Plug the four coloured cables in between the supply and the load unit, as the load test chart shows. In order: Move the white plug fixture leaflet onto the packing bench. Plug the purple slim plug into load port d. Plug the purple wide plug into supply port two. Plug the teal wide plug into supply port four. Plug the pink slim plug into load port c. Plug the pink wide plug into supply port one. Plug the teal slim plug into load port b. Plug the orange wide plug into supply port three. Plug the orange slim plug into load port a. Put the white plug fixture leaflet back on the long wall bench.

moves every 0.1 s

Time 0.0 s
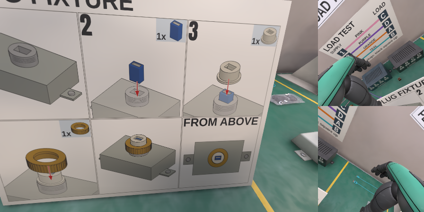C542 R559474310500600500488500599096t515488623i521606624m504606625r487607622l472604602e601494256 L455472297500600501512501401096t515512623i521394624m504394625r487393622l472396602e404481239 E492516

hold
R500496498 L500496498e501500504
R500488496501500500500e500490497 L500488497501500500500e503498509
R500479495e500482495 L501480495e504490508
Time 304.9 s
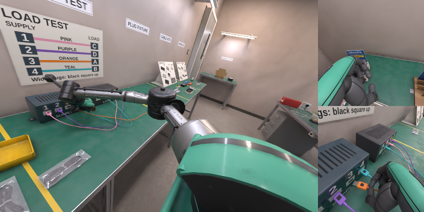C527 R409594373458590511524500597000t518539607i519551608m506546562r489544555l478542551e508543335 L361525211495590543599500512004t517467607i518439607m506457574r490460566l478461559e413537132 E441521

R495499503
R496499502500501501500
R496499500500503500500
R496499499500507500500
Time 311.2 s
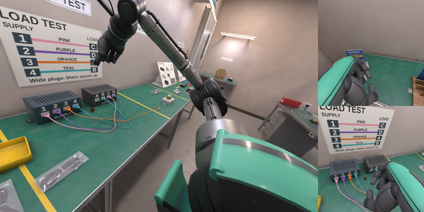C527 R445525351459590485466500594005t517532607i518561608m506543574r490540566l478539560e546529338 L361525211495590543599500512004t517467607i518439607m506457574r490460566l478461559e413537132 E441521

B500478500
B500474499
B500469499
B500465500
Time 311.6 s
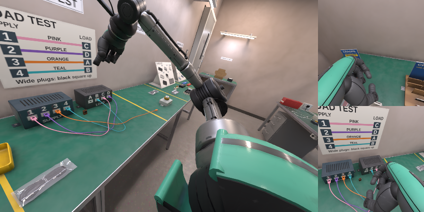C527 R445525351459590486466500594005t517532607i518561608m506543574r490540566l478539560e546529338 L361525211495590543599500512004t517467607i518439607m506457574r490460566l478461559e413537132 E441521

B500461500
B500458499
B500454499
B500450500
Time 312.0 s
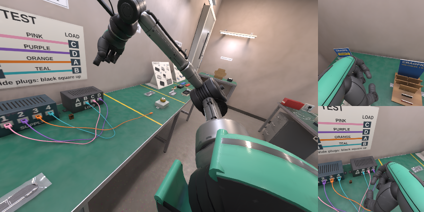C527 R445525351459590485466500594005t517532607i518561608m506543574r490540566l478539560e547529339 L361525211495590543599500512004t517467607i518439607m506457574r490460566l478461559e414537134 E441521

B500446500
B500444499
B500441499
B500439499
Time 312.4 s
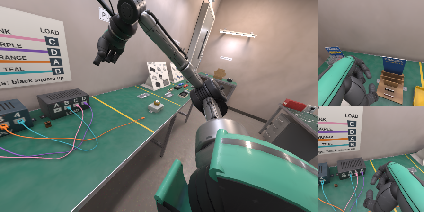C527 R445525351459590485466500594005t517532607i518561608m506543574r490540566l478539560e546529337 L361525211495590543599500512004t517467607i518439607m506457574r490460566l478461559e413537132 E441521

B501436499
B501434499
B500432499
B500431499
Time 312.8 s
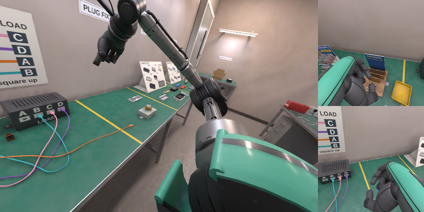C527 R445525351459590485466500594005t517532607i518561608m506543574r490540566l478539560e546529337 L361525211495590543599500512004t517467607i518439607m506457574r490460566l478461559e413537132 E441521

B500429499
B500429499
B500428499
R500500500 B500428499
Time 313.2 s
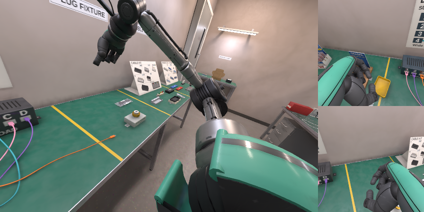C527 R445525351459590485466500594005t517532607i518561608m506543574r490540566l478539560e546529337 L361525211495590543599500512004t517467607i518439607m506457574r490460566l478461559e413537132 E441521

B500427500
B500428499
B500428499
B500429499
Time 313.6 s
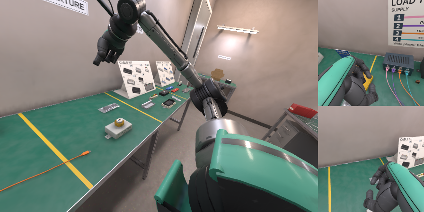C527 R445525351459590485466500594005t517532607i518561608m506543574r490540566l478539560e546529337 L361525211495590543599500512004t517467607i518439607m506457574r490460566l478461559e413537132 E441521

B501430500
B500431499
B500433499
B500435499
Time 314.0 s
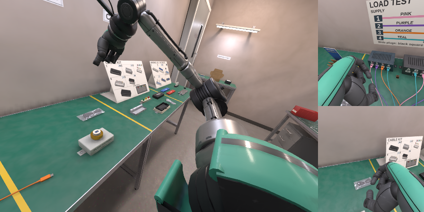C527 R445525351459590485466500594005t517532607i518561608m506543574r490540566l478539560e546529337 L361525211495590543599500512004t517467607i518439607m506457574r490460566l478461559e413537131 E441521

B500437499
B500440499
B500443499
B500445499
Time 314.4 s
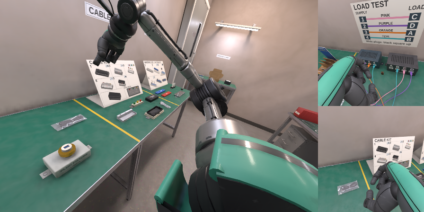C527 R445525351459590485466500594005t517532607i518561608m506543574r490540566l478539560e546529337 L360525211495590543599500512004t517467607i518439607m506457574r490460566l478461559e413537131 E441521

B500448500
B500452500
B500456499
B500459499
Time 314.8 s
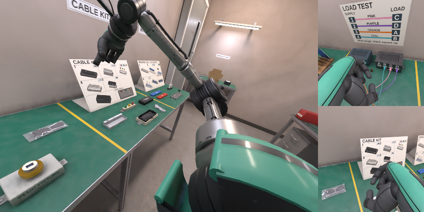C527 R445525351459590485466500594005t517532607i518561608m506543574r490540566l478539560e546529337 L360525211495590543599500512004t517467607i518439607m506457574r490460566l478461559e413537131 E441521

B500463500
B500467500
B501471499
B500476499
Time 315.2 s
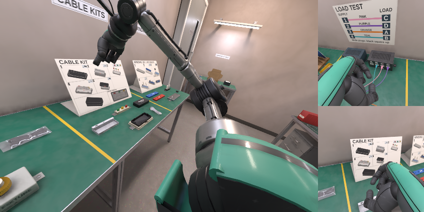C527 R445525351459590485466500594005t517532607i518561608m506543574r490540566l478539560e546529337 L360525211495590543599500512004t517467607i518439607m506457574r490460566l478461559e413537132 E441521

B500480500
B500485500
B500489500
B500494500
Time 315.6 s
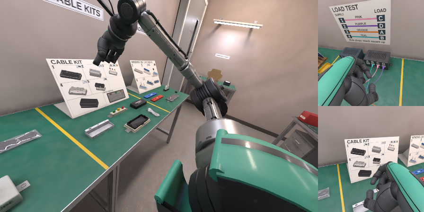C527 R445525351459590485466500594005t517532607i518561608m506543574r490540566l478539560e546529337 L360525211495590543599500512004t517467607i518439607m506457574r490460566l478461559e413537131 E441521

hold
hold
E501500
E511501
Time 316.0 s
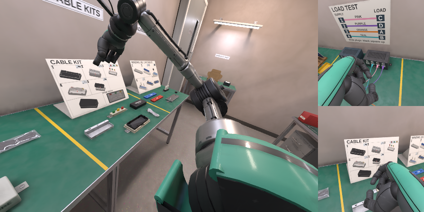C527 R445525351459590485466500594005t517532607i518561608m506543574r490540566l478539560e546529337 L361525211495590543599500512004t517467607i518439607m506457574r490460566l478461559e413537132 E441521

E534504
E565508
E597512
E625515
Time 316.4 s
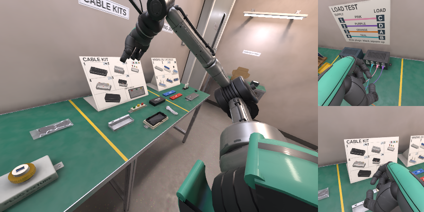C530 R466524357457590492481500598005t517532607i518561608m506543574r490540566l478539560e563527328 L360524233502590543600500496004t517467607i518439607m506457574r490460566l478461559e399535146 E450522

E646517
E656518
E656519
E646518
